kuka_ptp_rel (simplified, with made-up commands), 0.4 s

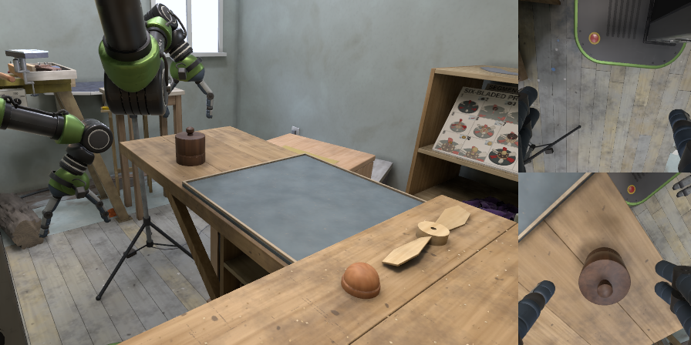R joints -58 27 87 -42 -109 -105, 418 200 960, -1 1 -100, -84 54 2, 101, tips 0 -59 145, 12 58 146, -12 58 146. L joints 1 -40 109 0 -108 -1, 101 222 699, 0 0 -100, -100 0 0, 126, tips 0 75 145, 12 -74 147, -12 -74 147. Torso joints 653. Base. Camera -68 -714 1196, 59 72 -37, 78 -62 4

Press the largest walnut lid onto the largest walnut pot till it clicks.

R: PTP_REL {A1 -0.09, A2 -1.27, A3 2.27, A4 -0.28, A5 -0.81, A6 -0.67}
L: PTP_REL {A1 0.10, A2 0.01, A3 -0.02, A4 -0.06, A5 0.01, A6 -0.10}
